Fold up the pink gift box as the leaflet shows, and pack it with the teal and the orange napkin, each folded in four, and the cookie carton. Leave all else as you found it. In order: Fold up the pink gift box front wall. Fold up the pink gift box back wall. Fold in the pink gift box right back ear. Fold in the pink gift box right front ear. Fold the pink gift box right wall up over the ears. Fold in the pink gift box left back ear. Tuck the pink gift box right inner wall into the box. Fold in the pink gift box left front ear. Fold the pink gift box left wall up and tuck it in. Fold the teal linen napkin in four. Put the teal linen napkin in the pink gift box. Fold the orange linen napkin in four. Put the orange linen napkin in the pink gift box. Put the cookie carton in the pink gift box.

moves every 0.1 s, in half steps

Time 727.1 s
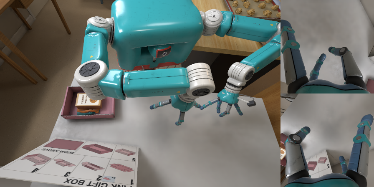C562 R540622301500600504505504400110t500438623i594500611m500561623r404500608e469583308 L604651308493584446489446417014t500514623i596500609m500486623r404500608e664592381

R522496496
hold
R499496502
hold
hold
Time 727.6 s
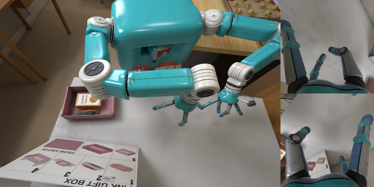C562 R541622301500600504505504400110t500438623i594500611m500561623r404500608e472583308 L604651308493584446489446417014t500514623i596500609m500486623r404500608e664592381

hold
hold
hold
hold
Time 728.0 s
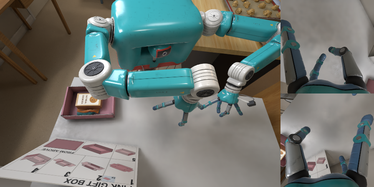C562 R541622301500600504505504400110t500438623i594500611m500561623r404500608e472583308 L604651308493584446489446417014t500514623i596500609m500486623r404500608e664592381

hold
hold
hold
hold
hold
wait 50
done
